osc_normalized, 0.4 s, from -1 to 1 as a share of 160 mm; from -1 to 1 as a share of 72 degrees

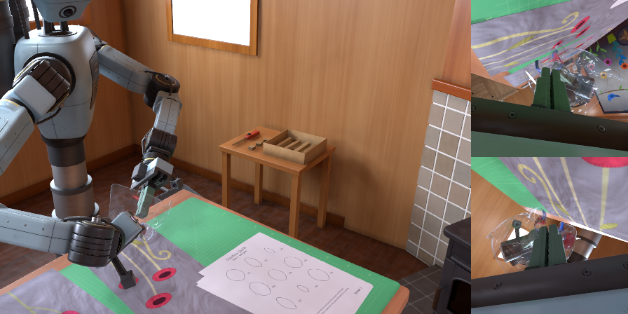R 210 -464 66, 23 83 -51, -75 -18 -63, 2. L 233 -375 73, -23 -86 -45, 57 -50 65, 2. Camera 311 -1371 661, 13 90 -42, 99 -13 1

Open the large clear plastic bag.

[0.023, -0.012, -0.019, 0.017, 0.115, -0.058, 1.00, 0.018, -0.001, -0.020, 0.050, 0.111, 0.078, 0.99]
